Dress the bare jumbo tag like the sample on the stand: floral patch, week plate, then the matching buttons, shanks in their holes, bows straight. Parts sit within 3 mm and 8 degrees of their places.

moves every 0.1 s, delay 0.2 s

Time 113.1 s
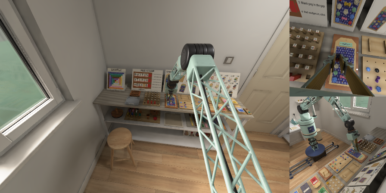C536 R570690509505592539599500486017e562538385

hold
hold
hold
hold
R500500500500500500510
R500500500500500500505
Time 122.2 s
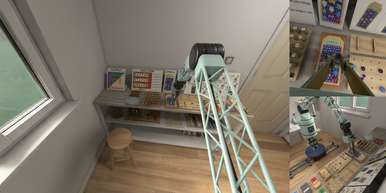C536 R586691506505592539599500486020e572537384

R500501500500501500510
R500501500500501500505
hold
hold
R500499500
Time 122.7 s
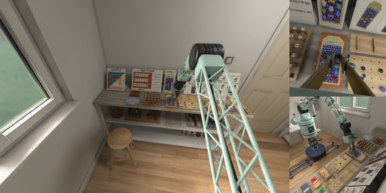C536 R586691506505592538599500486030e572537384

hold
R500498500
R500496500
R501493500
R501491499
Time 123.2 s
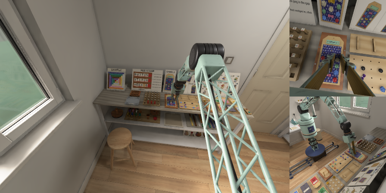C536 R586691506505592538599500486025e572537384

R504492498500499500500
R508494495
R516496490500498500500
R525497484500497500500
R534498478500497500500
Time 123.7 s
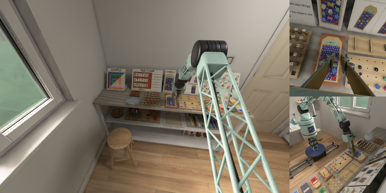C536 R589687505505592539599500487025e573534382

R540500474499497500500
R543500472499496500500
R543499473499496501500
R543500472499497501500
R543501472499497500500
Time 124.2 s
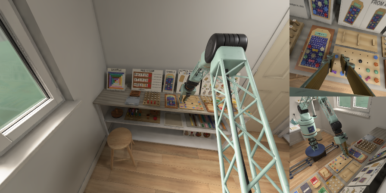C536 R606686493504592539600499492025e585527376

R541501474499497500500
R535501477499497500500
R527504482499497500500
R519505488499498500500
R511504493499499500500
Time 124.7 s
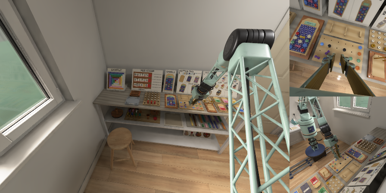C536 R629686478500592540600500499025e601522370

hold
hold
hold
hold
R500504500
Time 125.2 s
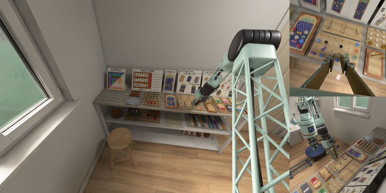C536 R633688476499592539600500501025e605523368

R500508500
R500509500
R500506500
R500503500
R500503500
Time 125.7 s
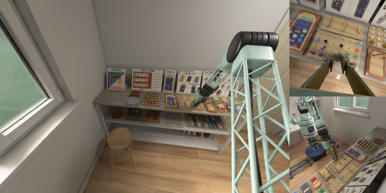C536 R633690476500592539600500501025e605525369

hold
hold
hold
R500500500500500500492
hold
hold
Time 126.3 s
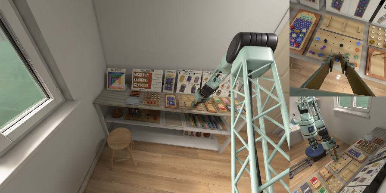C536 R633691476500592539600500500025e606525370

hold
hold
R500500500500500500496
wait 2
R500496500
R500493500
R499490500
R498490502
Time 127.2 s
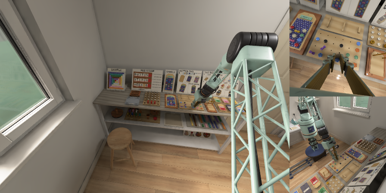C536 R633691476500592539600500500020e605525369

R494491504
R488493507500501500500
R479496513500502500500
R470497519500503499500
R463500523500503499500
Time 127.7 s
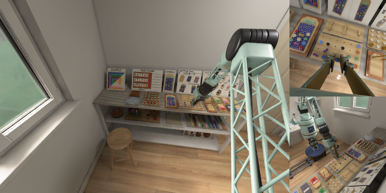C536 R629686478500592539600501499020e603522369

R460500525500503499500
R459500527501503500500
R458500527501503500500
R458500527501503500500
R458500526501502500500
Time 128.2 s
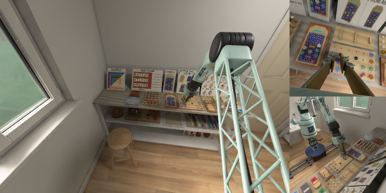C536 R609685491503592538600500494020e589526375

R458499526501502500500
R459500526501503500500
R464501523501503500500
R470502519502502500500
R478501514502502500500
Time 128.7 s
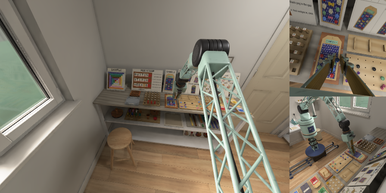C536 R587686505505593537599499488020e574533381

R486502509
R493503504
R498502501
hold
R501501500500500501500
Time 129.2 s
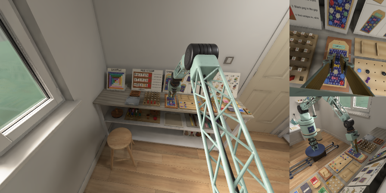C536 R579687511506592538599499486020e566538384

R500500500
R500500500
R500500500
R500503500
R500507501
R500507501
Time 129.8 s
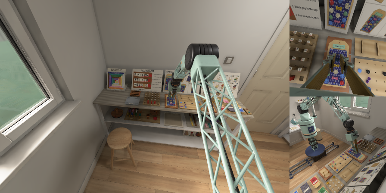C536 R579687511506592538599500486020e567538384

R500506500
R500504499
R500504500
hold
R500502500
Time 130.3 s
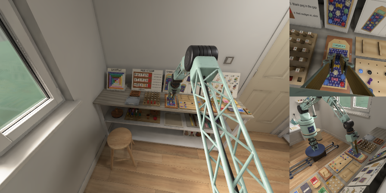C536 R579690511506592538599500486020e567540385

hold
hold
hold
hold
R499501500
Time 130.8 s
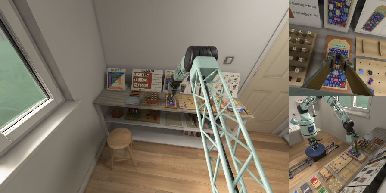C536 R579691511506592539599500486020e567540385

R499502500
hold
hold
hold
hold
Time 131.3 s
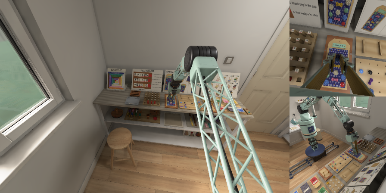C536 R579691511506592538599500486020e567540385

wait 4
R500500500
hold
hold
hold
R500500500500500500510
R500500500500500500505
hold
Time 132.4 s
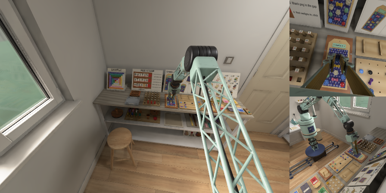C536 R579691511505592538599500486020e567540385

hold
R500499500
R500497500
R501495500
R502493500
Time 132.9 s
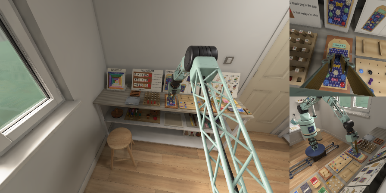C536 R579690511505592538599500486025e567540385

R504492500
R509493499
R518495498
R530497496
R540498494
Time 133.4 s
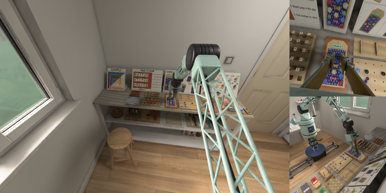C536 R582687510506592538599500486025e568538384

R547499493
R551500493
R552500493
R552500493
R552500493
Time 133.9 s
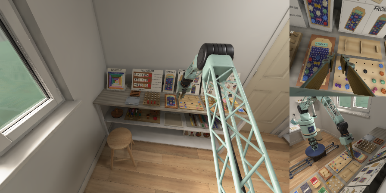C536 R605686507505592538599500486025e581537382

R551500493
R551500493
R551500493
R552500493
R549501493
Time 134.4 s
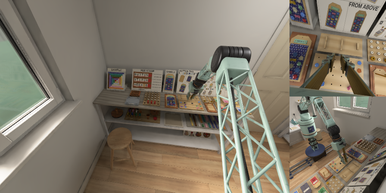C536 R632686503505592538599500486025e598539379

R543502494
R535503495
R524504497
R514504498
R505503499
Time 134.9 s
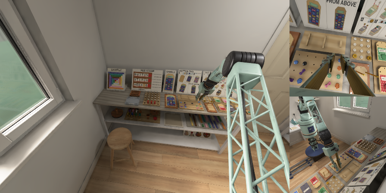C536 R655687500505592538599501486025e612544376

hold
hold
hold
hold
hold
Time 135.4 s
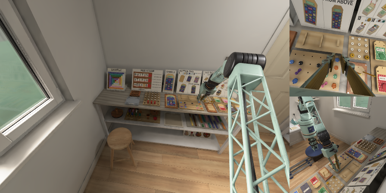C536 R657688500505592538599500486025e614546376

R500499501
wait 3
R500504500
R500508500
R500509500
R500506500
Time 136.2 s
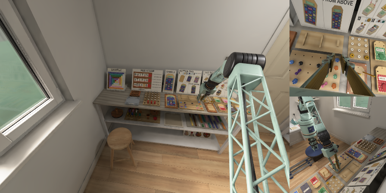C536 R657688500505592538599500486025e614546376

R500503500
hold
R500501500
R500500500500500500492
hold
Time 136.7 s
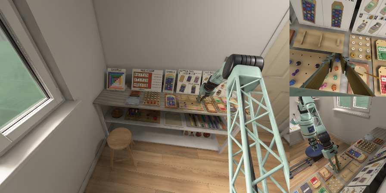C536 R657691500505592538599500486025e614548377

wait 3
R500500500500500500496
hold
hold
R500496500
R500493500
R499490500
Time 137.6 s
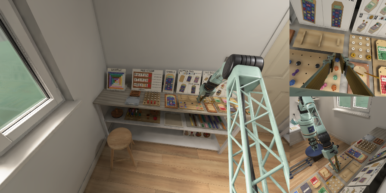C536 R657691500505592538599500486020e614548377

R497490500
R492492501
R486493502
R475497505
R464497506
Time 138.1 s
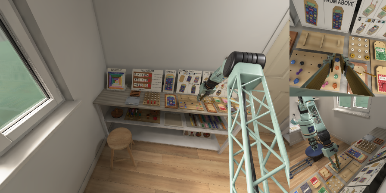C536 R656687500505592539599500486020e613544376

R456498508
R452499508
R451500509
R451501509
R450501508
